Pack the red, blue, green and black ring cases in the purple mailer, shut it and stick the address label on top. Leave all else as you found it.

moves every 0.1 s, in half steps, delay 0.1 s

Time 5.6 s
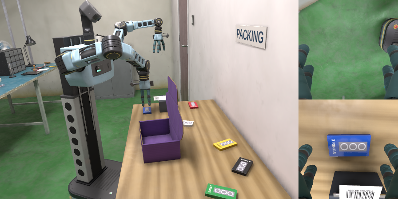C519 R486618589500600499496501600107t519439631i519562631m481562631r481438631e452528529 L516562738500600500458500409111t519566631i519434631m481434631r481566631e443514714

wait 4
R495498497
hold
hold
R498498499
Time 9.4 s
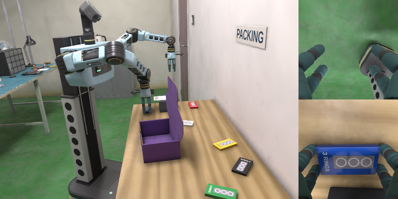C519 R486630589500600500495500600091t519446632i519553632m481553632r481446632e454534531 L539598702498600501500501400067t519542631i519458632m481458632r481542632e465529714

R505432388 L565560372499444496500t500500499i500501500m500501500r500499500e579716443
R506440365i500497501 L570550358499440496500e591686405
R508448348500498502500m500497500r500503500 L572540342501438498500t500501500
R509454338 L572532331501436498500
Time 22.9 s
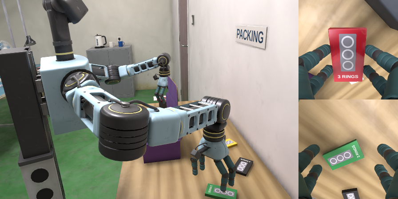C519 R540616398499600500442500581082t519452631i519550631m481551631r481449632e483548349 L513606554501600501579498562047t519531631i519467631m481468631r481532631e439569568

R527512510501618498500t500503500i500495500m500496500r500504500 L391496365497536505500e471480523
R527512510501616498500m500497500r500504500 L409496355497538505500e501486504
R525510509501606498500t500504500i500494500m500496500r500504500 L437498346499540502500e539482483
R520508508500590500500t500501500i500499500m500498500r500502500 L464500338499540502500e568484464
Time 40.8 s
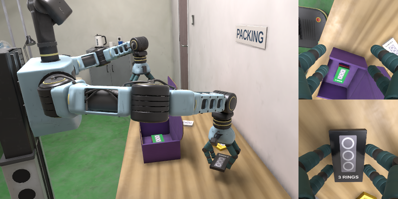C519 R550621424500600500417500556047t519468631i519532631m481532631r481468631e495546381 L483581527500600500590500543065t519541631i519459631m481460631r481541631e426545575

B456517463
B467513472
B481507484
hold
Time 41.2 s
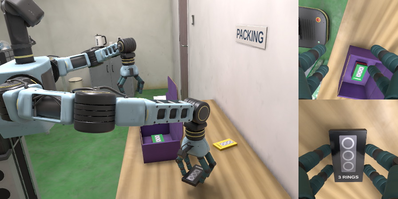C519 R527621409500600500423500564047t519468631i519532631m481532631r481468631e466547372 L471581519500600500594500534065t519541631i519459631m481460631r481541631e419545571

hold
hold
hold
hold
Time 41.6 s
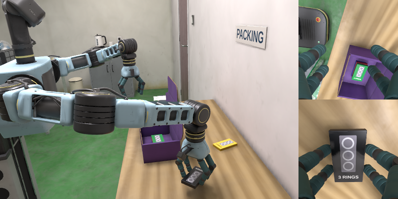C519 R528622409500600500423500564047t519468631i519532631m481532631r481468631e464547371 L472582519499600500594501534065t519541631i519459631m481460631r481541631e419545571

hold
hold
hold
hold
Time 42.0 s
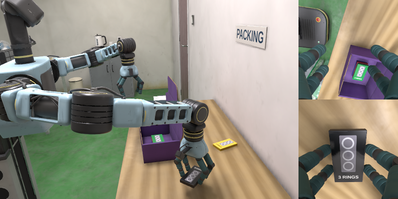C519 R528621409500600500423500564047t519468631i519532631m481532631r481468631e463546371 L471581519500600500594500534065t519541631i519459631m481460631r481541631e419545571

hold
hold
R473486517500492500500
R449472535500484500500
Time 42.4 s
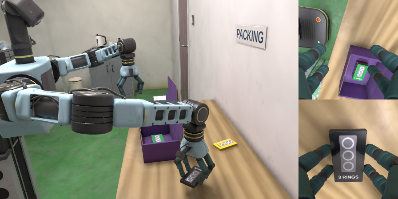C519 R527621409500600500423500564047t519468631i519532631m481532631r481468631e463546371 L471581519500600500594500534065t519541631i519459631m481460631r481541631e419545571

R416456561500474500500
R396444582500464500500
R386438602500458500500
R390440618500454502500
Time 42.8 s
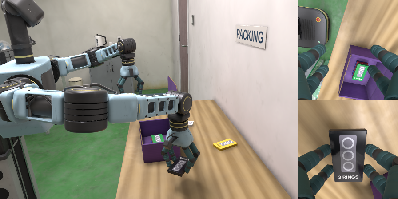C519 R515615419501600500415501552047t519468631i519532631m481532631r481468631e461543367 L471581519500600500594500534065t519541631i519459631m481460631r481541631e419545571

R404446633500452502500
R421454648500450502500e536474582
R443464661500452502500
R461474669500454502500
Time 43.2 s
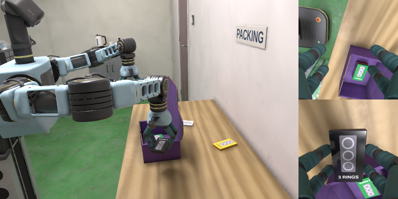C519 R501606440501600500404501528047t519468631i519532631m481532631r481468631e463539372 L471581519500600500594500534065t519541631i519459631m481460631r481541631e419545571

R481484673500456502500
R492494670500458500500
R502504651502460500500
R504512622502462500500
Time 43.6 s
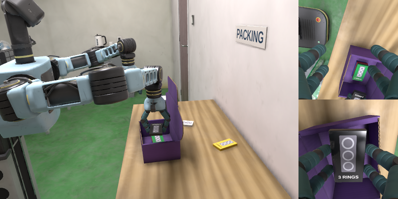C519 R499604467500600499400500504047t519468631i519532631m481532631r481468631e469538394 L471582519500600500594500534065t519541631i519459631m481460631r481541631e419545571

R502512580502472500500
hold
hold
hold
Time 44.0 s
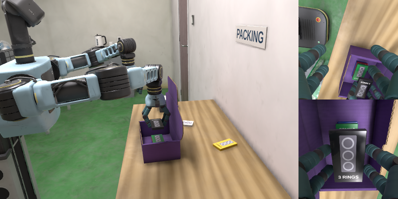C519 R500606480500600499401500490047t519468631i519532631m481532631r481468631e470540410 L471582519500600500594500534065t519541631i519459631m481460631r481541631e419545571

hold
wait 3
R499498496
hold
hold
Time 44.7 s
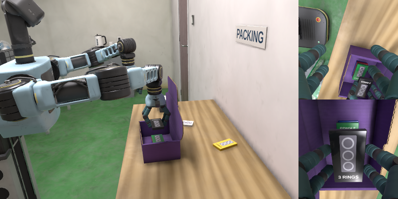C519 R500606480500600500401500489047t519468631i519532631m481532631r481468631e470541410 L471581519500600500594500534065t519541631i519459631m481460631r481541631e419545571

hold
R500520498
R500542498
R500568498
R500580498502500500500
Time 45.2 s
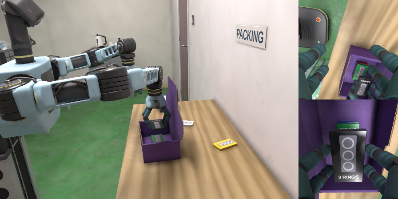C519 R500608480500600500401500489047t519468631i519532631m481532631r481468631e470542410 L471581519500600500594500534065t519541631i519459631m481460631r481541631e419545571

R500578498
R499566496
R497542497
hold
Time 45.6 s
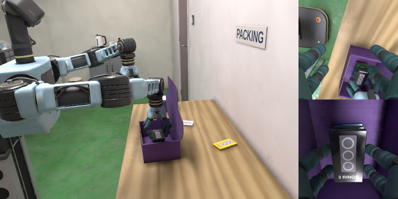C519 R500620480500600500401500489047t519468631i519532631m481532631r481468631e470548411 L471582519500600500594500534065t519541631i519459631m481460631r481541631e419545571

hold
hold
hold
R500502498t500502500i500497500m500497500 L510496500498528499500t500494500i500506500m500506500r500494500
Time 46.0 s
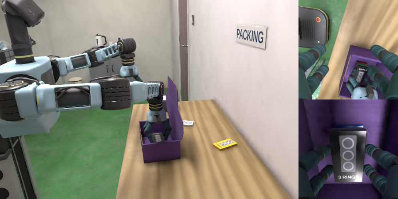C519 R500623480500600500401500489047t519468631i519532631m481532631r481468631e470549412 L471581519500600500594500534065t519541631i519459631m481460631r481541631e419545571

R500504498t500501500i500499500m500499500r500501500 L525494500496558499500t500488500i500512500m500512500r500488500
Rt500499500i500501500m500501500r500499500 L537492502495588497500t500488500i500512500m500512500r500488500
Rt500497500i500503500m500503500r500496500 L548492501493610496500t500488500i500512500m500512500r500488500
Rt500495500i500505500m500505500r500495500 L551492500492622494500t500488500i500512500m500512500r500488500
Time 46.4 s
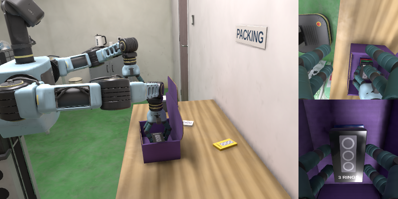C519 R500623480500600500401500489049t519468631i519532631m481533631r481468631e470549412 L474581519500600498600500510046t519531631i519468631m481469631r481532631e420545570

R498496499t500492500i500508500m500508500r500492500 L553492500492628492500t500498499i500504499m500503499r500496499
R498470499 L554490502493628487500t500497499i500507498m500506498r500494498
R497440497500496500500i500504500m500504500 L554488502492628485500t500499500i500502500m500501500r500498500
R494412491500474500500t500499500 L554488502492630485500t500496500i500505499m500505499r500495499
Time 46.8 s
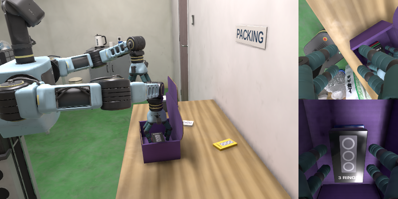C519 R500623480500600500401500489063t519460631i519539631m481539631r481461631e470549411 L483580520500600493583496445029t519523630i519477631m481477630r481523631e424546567

R488398482502448500500 L556490501494630483500t500497500m500504500
R480396468504418499500 L556490501494630481500t500498501i500502501m500502501r500498501
R476400450504398499500 L554490502495630479500t500499500i500503500m500502500r500498500
R472406435506386499500 L554490502495628479500t500501500i500499501m500499501r500502501
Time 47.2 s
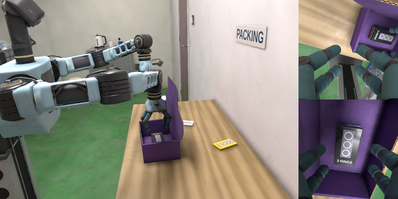C519 R499608478500600501405501467065t519459631i519540631m481541631r481459631e470542406 L492578520502599488527488404021t519519631i519482630m481481630r481518630e428546563

R474412424505380497500e491464410 L554490502496628476500t500499500i500499500m500500501r500500501
R481418418507378494500e486470407 L554490502496628474500
R489424418507378494500 L552490502496628472500t500499500
R500430420506378492500 L552492504496628472500
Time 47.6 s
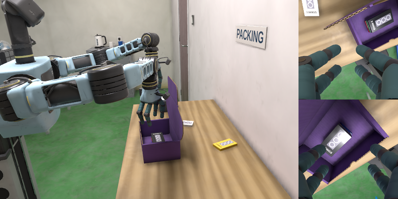C519 R495594467501600505443505418065t519459631i519540631m481541631r481459631e469536392 L502577520503598483457486411020t519518631i519481631m481481631r481519631e432544558

R511436424506378492500 L550494505498626472500
R522444429508378490500 L546496504498616472500
R532450435508380490500 L540496503498600474500
R542456443509380486500 L525496502500568482500
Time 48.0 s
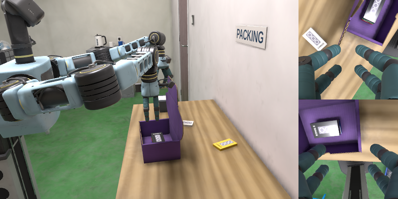C519 R496583455500599510507510401065t519459631i519540631m481541631r481459631e466534379 L510576521504597478409494459020t519518631i519481631m481481632r481518632e436543551

R552462449509380484500
R560470457510380481500
R566478464510380481500e500504500
R574484473511380479500 L498500499500502498500
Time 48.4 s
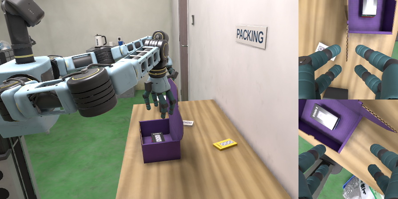C519 R504577447500599516567511427065t519459631i519540631m481541631r481459631e464536374 L514575521505597476401502488020t519518631i519481631m481481632r481518632e438542548

R577490478511382477500
R575496487511392477500
R564502491509410477500
R542502496507438484500
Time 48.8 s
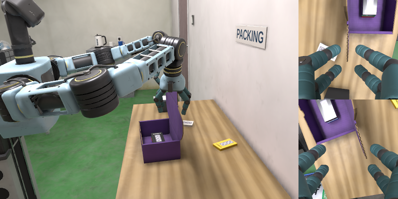C519 R517575443499598522598505483065t519459631i519540631m481541631r481459631e465537377 L514575521505597476401502488020t519518631i519481631m481481632r481518632e438542548

hold
hold
R500498500
hold
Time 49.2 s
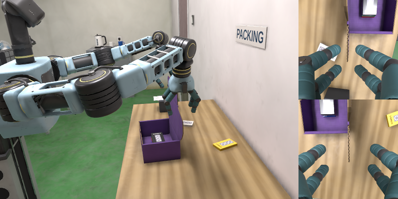C519 R522576442499597524600499510065t519459631i519540631m481541631r481459631e466538379 L514575521505597476401502488020t519518631i519481631m481481632r481518632e438542548

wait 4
R497498503 L496500499
hold
hold
hold
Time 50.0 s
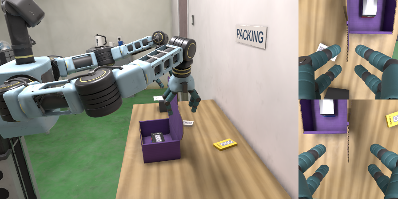C519 R522576443499597524599498510065t519459631i519540631m481541631r481459631e466538379 L514575521505597476401502488020t519518631i519481631m481481632r481518632e438542548

hold
R495520503501500498500t500506500i500494500m500494500r500506500 L494520493
R494542508t500512500i500488500m500488500r500512500 L495540487
R494556512t500512500i500488500m500488500r500512500 L496556484
R497558513t500512500i500488500m500488500r500512500 L499556486
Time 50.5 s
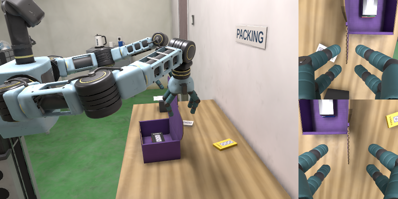C519 R522578443500597525599498510054t519465631i519536631m481536631r481464631e466539379 L513578520505597476401502489020t519518631i519481631m481481632r481518632e438543548

R498542511t500512500i500488500m500488500r500512500 L500542490
Rt500502500i500496499m500496499r500504499
Rt500503499i500494498m500494498r500506498
Rt500501500i500498500m500498500r500502500
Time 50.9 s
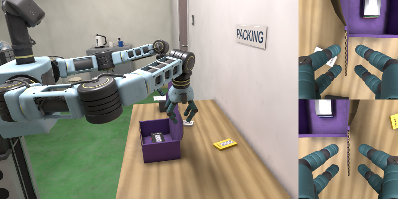C519 R522586445500597525599497510028t519478631i519523631m481523631r481477631e466542379 L514586518505597476401502488020t519518631i519481631m481481632r481518632e438547549

Rt500504499i500495499m500495499r500505499
hold
Rt500500501i500500501m500499500r500500501
Rt500501500i500498500m500497500r500502500
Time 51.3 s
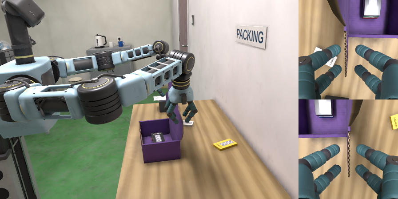C519 R522586445500597525599497510022t519481630i519519630m481519630r481481630e466542379 L514586518505597476401502488020t519518631i519481631m481481632r481518632e438547549

Rt500499501i500502501m500502501r500498501
Rt500503499i500496499m500496499r500504499 Lt500496500i500504500m500506499r500494499
R496502501t500504501i500497501m500497501r500504501 L496500499
L498504499t500496501i500504501m500506500r500494500
Rt500504501i500497501m500497501r500503501 Lt500496500i500504500m500505500r500495500
